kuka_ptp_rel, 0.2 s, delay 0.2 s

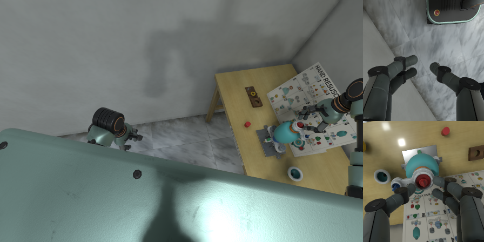R joints 14 38 89 41 -102 -14, 481 -448 994, 3 5 -100, 97 24 4, 26, tips 0 -21 145, 12 23 147, -12 22 147. L joints -27 15 128 13 -100 3, 271 276 918, 0 0 -100, -99 11 0, 20, tips 0 19 145, 12 -17 146, -12 -18 146. Torso joints 866. Base. Camera 111 11 1605, 41 8 -91, 20 -98 0

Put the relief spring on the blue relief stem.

R: PTP_REL {A1 -4.61, A2 -1.63, A3 5.91, A4 -1.68, A5 -0.78, A6 1.01}
R: GRIP(34.7)
R: SET_thumb({thumb_x 0.0, thumb_y -1.1, thumb_z 1.1})
R: SET_index({index_x 0.0, index_y -1.2, index_z 0.1})
L: PTP_REL {A1 0.02, A2 -0.10, A3 0.01, A4 -0.10, A5 -0.06, A6 -0.06}
L: SET_thumb({thumb_x 0.0, thumb_y 1.0, thumb_z 0.4})
L: SET_index({index_x 0.0, index_y -1.1, index_z -0.1})
L: SET_middle({middle_x 0.0, middle_y -0.9, middle_z 0.3})
